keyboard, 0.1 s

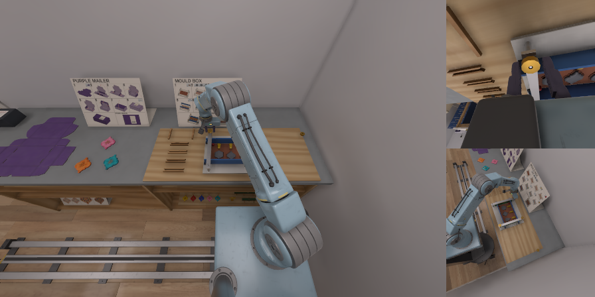R -93 649 607, 0 100 0, 100 0 0, 33. Base. Head 0 54. Camera 741, 0 81 59, 100 0 0

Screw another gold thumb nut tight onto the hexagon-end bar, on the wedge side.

> d1 s3 q12
